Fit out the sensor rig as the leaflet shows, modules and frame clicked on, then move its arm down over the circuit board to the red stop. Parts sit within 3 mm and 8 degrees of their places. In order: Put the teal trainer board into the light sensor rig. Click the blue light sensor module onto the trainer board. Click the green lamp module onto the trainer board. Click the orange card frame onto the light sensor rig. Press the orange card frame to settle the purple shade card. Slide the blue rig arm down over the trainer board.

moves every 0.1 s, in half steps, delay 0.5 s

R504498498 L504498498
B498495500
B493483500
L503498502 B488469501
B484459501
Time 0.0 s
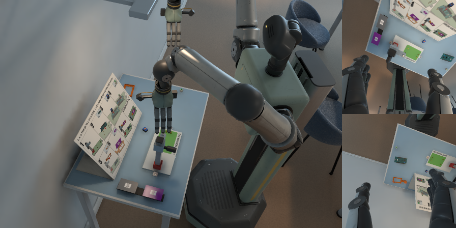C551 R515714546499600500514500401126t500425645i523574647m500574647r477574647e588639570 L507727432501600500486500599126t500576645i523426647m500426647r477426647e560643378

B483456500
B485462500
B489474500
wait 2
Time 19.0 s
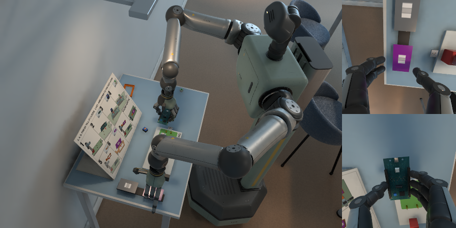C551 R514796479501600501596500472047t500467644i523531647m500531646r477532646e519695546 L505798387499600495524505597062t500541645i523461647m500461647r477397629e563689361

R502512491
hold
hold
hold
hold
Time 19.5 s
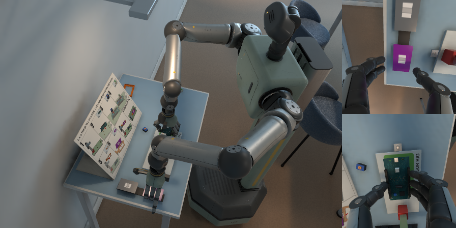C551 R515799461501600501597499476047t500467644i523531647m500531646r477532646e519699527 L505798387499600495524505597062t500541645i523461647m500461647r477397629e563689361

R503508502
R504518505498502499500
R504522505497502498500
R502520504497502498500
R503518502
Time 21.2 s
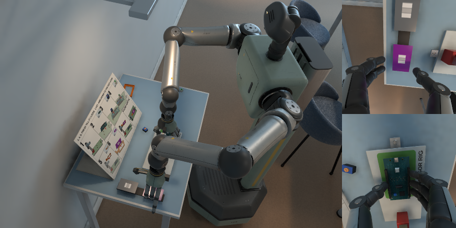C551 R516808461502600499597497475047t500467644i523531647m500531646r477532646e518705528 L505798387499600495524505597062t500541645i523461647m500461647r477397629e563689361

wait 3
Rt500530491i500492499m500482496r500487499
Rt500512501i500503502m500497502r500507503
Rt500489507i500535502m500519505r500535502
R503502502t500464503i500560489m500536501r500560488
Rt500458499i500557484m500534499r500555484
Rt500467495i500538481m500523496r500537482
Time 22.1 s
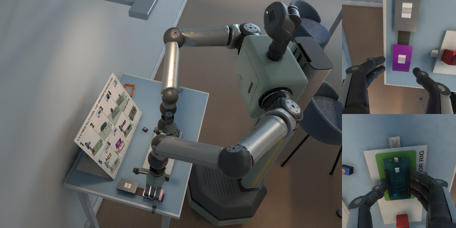C551 R516809461502600499597497475048t500467644i523532647m500532646r477532647e518706528 L505798387499600495524505597062t500541645i523461647m500461647r477397629e563689361

Rt500483495i500517488m500512497r500517488
Ri500509493
Rr500504496
R501488506500498500500t500501499m500497500e500486500
R500470510500494500500t500506499m500492500
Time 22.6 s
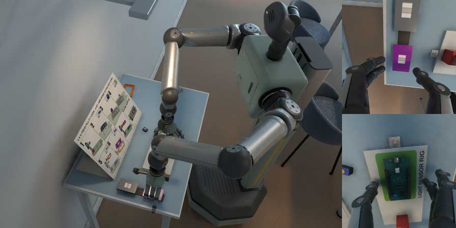C551 R516810461502600499597497475119t500432648i523594636m500568648r477595636e518706528 L505798387499600495524505597062t500541645i523461647m500461647r477397629e563689361

R496456522500484500500t500509500m500490500
R490454540500470500500t500510499m500490499
R480464555501456498500t500509499m500490499
R469474559502444497500t500508500m500489500
R461486553502438497500t500507500m500489500
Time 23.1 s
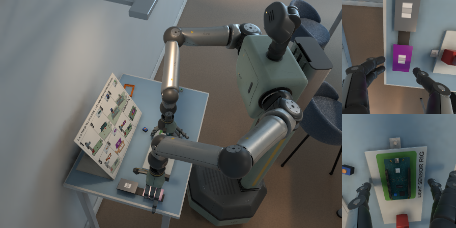C551 R516807462502600499597497477124t500428645i523603629m500570647r477599632e518703529 L505798387499600495524505597062t500541645i523461647m500461647r477397629e563689361

R451496546501432498500t500506500m500489500
R446504530501434498500t500507500m500489500
R438506517502436497500t500508500m500489500e503488472
R438510507501440496500t500508500m500488500e504490458
R442512497500448497500t500509500m500488500e503500455
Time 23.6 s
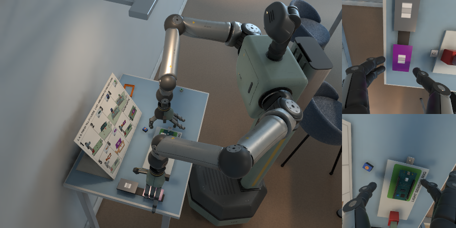C551 R509798475503600501598496521095t500441645i523603629m500553647r477599632e519693539 L505797387499600495524505597062t500541645i523461647m500461647r477397629e563689361

R453514493500460500500t500509500m500488500e502512457
R469516492500474500500t500509500m500488500
R484512495500486500500t500509500m500494500
Rt500509500m500495500
R500500503t500510500m500496500
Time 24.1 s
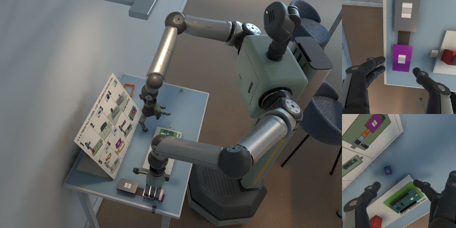C551 R493801479505600505570493571068t500451645i523603629m500536647r477599632e520691532 L505798387499600495524505597062t500541645i523461647m500461647r477397629e563689361

Rt500511500
Rt500512500
Rt500504499m500493499r500503497
Rt500513496i500497503m500479493r500501499
Rt500503499i500499500m500501500r500504496
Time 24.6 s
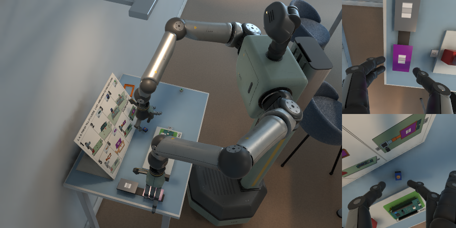C551 R488804477505600506560493580042t500465645i523603629m500524647r477599632e520693528 L505797387499600495524505597062t500541645i523461647m500461647r477397629e563689361

Rt500503500r500503498
Ri500502498
Rt500500501r500504496
R502498504
hold
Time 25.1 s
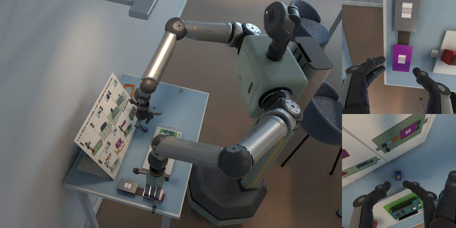C551 R488804477504600506560493579017t500476644i523601631m500511643r477598633e520693528 L505798387499600495524505597062t500541645i523461647m500461647r477397629e563689361

hold
hold
R503514502
R506528502
R506534502e496534495
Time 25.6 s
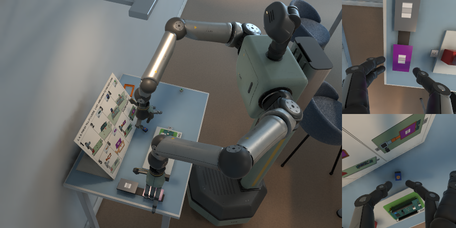C551 R488804477504600506560493579029t500476645i523603628m500522646r477602629e520693528 L505798387499600495524505597062t500541645i523461647m500461647r477397629e563689361

R502530501e496538499
R500526503e497534498
R503520502500502500500
R503510502
R503504502
hold
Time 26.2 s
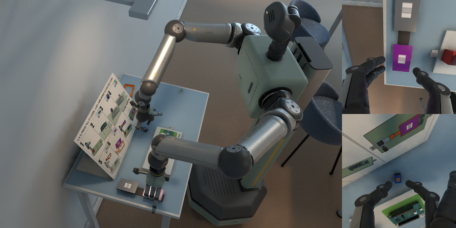C551 R488811477504600506560493579029t500476645i523603629m500522646r477602629e519699528 L505798387499600495524505597062t500541645i523461647m500461647r477397629e563689361

hold
hold
R502500501t500503500m500497500
Rt500505500m500495500
R500500503
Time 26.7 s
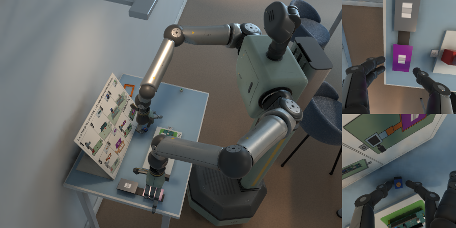C551 R488814477505600506561493579029t500476645i523603629m500522646r477602629e519702527 L505798387499600495524505597062t500541645i523461647m500461647r477397629e563689361

R500500503t500505500m500495500
Rt500505500m500495500
Rt500505500m500495500
Rt500505500m500495500
Rt500509497i500497503m500487495r500498502
Rt500518492i500494505m500473486r500496504
R502496501t500525487i500494505m500463477r500494505
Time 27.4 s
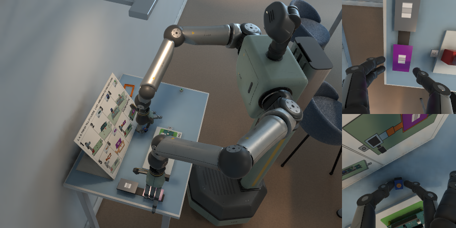C551 R488814477505600506561493579017t500481645i523603629m500516647r477602629e519702527 L505798387499600495524505597062t500541645i523461647m500461647r477397629e563689361

R503480500500498500500t500524487i500494505m500465478r500494505
R506462495t500525487i500494505m500463478r500494505
R519450487500492500500i500494505r500494505
R531446478500486500500i500493505r500493505
R549450467500478500500
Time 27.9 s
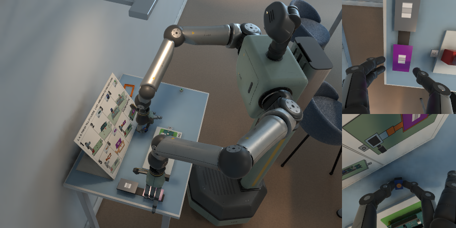C551 R488814477505600506561493579012t500484645i523598633m500514646r477599632e519702527 L505798387499600495524505597062t500541645i523461647m500461647r477397629e563689361

R566460457500472500500
R577474450500468500500i500497502r500497502
R580488449501466498500i500497502r500496502
R567502460501472498500
R553512469500478500500
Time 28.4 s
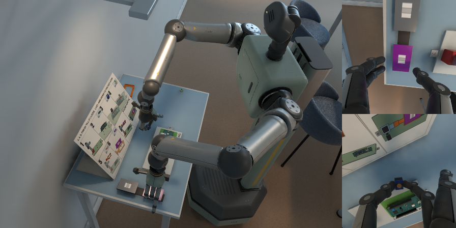C551 R494802472504600506552493585011t500485644i523590640m500514646r477590640e520693527 L505797387499600495524505597062t500541645i523461647m500461647r477397629e563689361

R535520483498486499500r500496502
R520522493498494499500
R508514499
R504504501500498500500i500501499m500463477r500497501
hold
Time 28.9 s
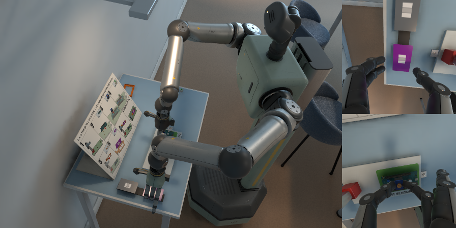C551 R514801459502600508526492596011t500485644i523586642m500514646r477585642e522690517 L505798387499600495524505597062t500541645i523461647m500461647r477397629e563689361

Ri500500499r500497501
Ri500497501r500498501
Ri500496502
Ri500494503
hold
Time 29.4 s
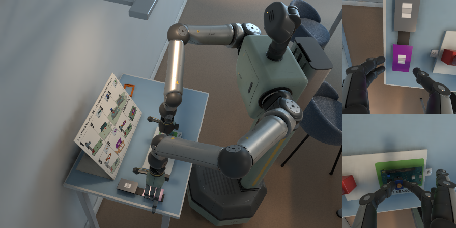C551 R515803458502600507523492597011t500485644i523586641m500514646r477580644e522692516 L505798387499600495524505597062t500541645i523461647m500461647r477397629e563689361

R502500501
R502510501i500497501
R503518502498502499500
hold
R500502503
hold
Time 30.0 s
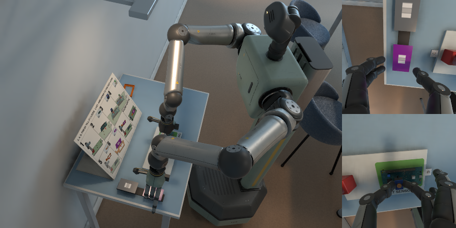C551 R515803458502600507524492597011t500485644i523580644m500514646r477578645e522692516 L505798387499600495524505597062t500541645i523461647m500461647r477397629e563689361

hold
hold
R503504502
R503510502500498500500
R500514503
R500516503
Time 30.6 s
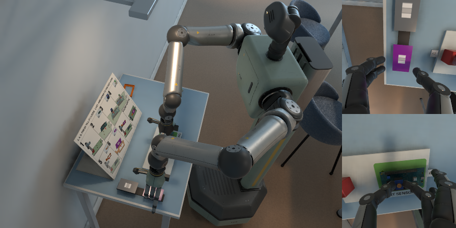C551 R515806458503600507524493597011t500485644i523577645m500514646r477578645e522694516 L505798387499600495524505597062t500541645i523461647m500461647r477397629e563689361

R503518502
R503520502
R502520504
R502516504
R502512504
R502508504
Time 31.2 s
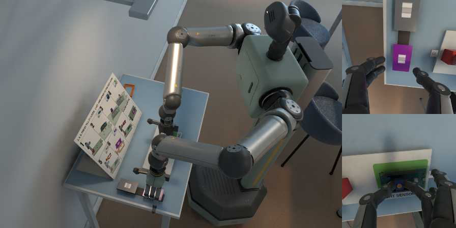C551 R515808458503600507524493597011t500485644i523577645m500514646r477578645e522696515 L505797387499600495524505597062t500541645i523461647m500461647r477397629e563689361

R502504504
R502502504
R502500504
hold
hold
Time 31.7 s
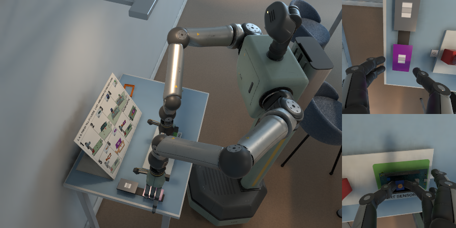C551 R515809458502600506524493597011t500487643i523577645m500515646r477578645e522696515 L505798387499600495524505597062t500541645i523461647m500461647r477397629e563689361

hold
R502502504
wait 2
R502500504t500512495m500479491
Rt500501500m500499500
Rt500499500m500501500
hold
Rt500499500
Rm500500499
Rt500495500i500502499m500505500r500502499
R502496504t500491501i500512494m500507500r500513493
R502480507t500490501i500517491r500516491
R503458512499502502500t500492501i500516490m500502500r500518488
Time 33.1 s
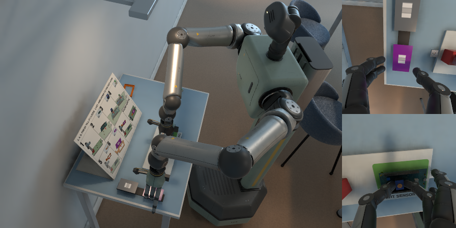C551 R515809458503600507524493597016t500484644i523577645m500517646r477578645e522696515 L505797387499600495524505597062t500541645i523461647m500461647r477397629e563689361

R507434530499506502500t500498501i500513491r500513491e500452534
R512418551500510500500i500509493r500509493e500438557
R515412571500514500500i500506495r500505496
R519416586501516498500i500503497
R522422598501516498500
R525432605501518498500i500503497
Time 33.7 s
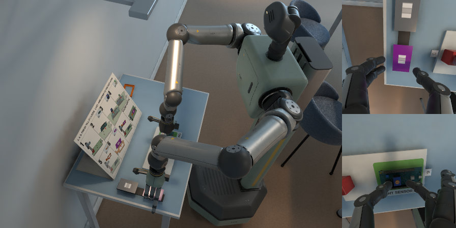C551 R516801461502600507526493596031t500475645i523596635m500523647r477597634e522690520 L505798387499600495524505597062t500541645i523461647m500461647r477397629e563689361

R525446611501520498500i500503498
R526458616501520498500e531476617
R527474619501520498500i500503497e537486619
R529488623501522498500e543502621
R529506623501522498500i500501499e546518616
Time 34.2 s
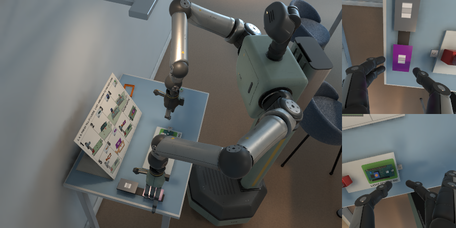C551 R521779485503600506540494592030t500476645i523599632m500523647r477602630e524675547 L505797387499600495524505597062t500541645i523461647m500461647r477397629e563689361

R528520620500520500500e553528614
R530536619501520498500
R528550610503520500500
R527566599503516500500
R524580589502516501500
